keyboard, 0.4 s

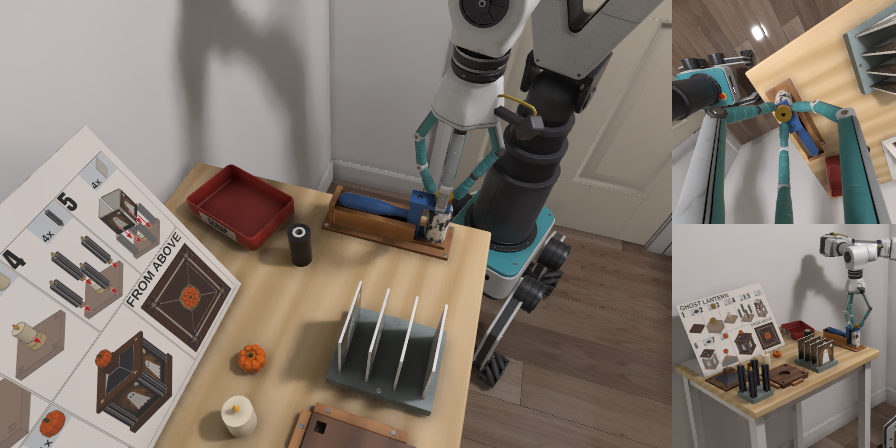R 156 489 462, 0 100 0, -98 0 -20, 30, tips 0 -21 199, 18 11 200, -19 11 200. Base. Camera 598, 0 77 64, 100 0 0

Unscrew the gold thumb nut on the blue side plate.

> w1 e8 x22 thumb 0 4 0 index -5 -3 0 middle 5 -2 0
